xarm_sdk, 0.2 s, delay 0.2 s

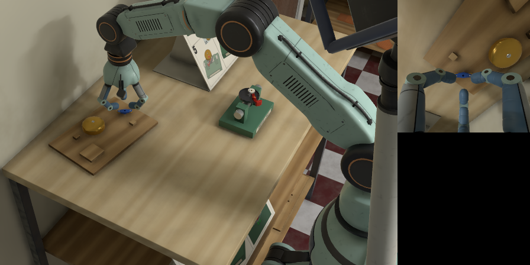R 602 -70 43, 0 -1 -100, 100 -1 0, 31, tips 0 -24 132, 20 11 132, -20 12 132. Base. Camera 2 884 1031, 27 -67 -70, -92 -40 3
arm.set_servo_cartesian([602.0, -70.1, 42.9, 179.8, 0.4, 89.6])
arm.set_gripper_position(183)
arm.move_thumb(0.0, -23.7, 132.4)
arm.move_index(19.9, 11.4, 132.3)
arm.move_middle(-20.0, 11.8, 132.5)
base.move(0.0, 0.0, 0.0)

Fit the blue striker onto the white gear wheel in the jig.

arm.set_servo_cartesian([601.4, -72.8, 26.3, 179.7, 0.4, 89.6])
arm.set_gripper_position(181)
arm.move_thumb(0.0, -23.6, 132.4)
arm.move_index(20.0, 11.5, 132.2)
arm.move_middle(-20.0, 11.9, 132.4)
